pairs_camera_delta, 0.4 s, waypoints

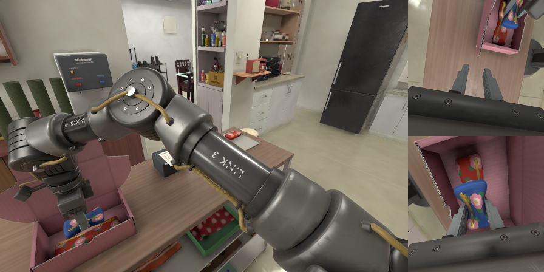R -336 233 505, 0 88 47, -59 -38 72, 35. L -552 155 410, 32 70 64, 59 38 -72, 28. Base. Head -38 28. Camera 1394, 0 -88 -47

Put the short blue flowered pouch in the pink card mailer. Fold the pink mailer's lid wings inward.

R: position x=+1 y=+43 z=+22 rotation rx=-0.3 ry=-0.4 rz=-0.3 grip=+29 | L: position x=+0 y=+0 z=+0 | base forward=+0 left=+0 turn_left=+0.0
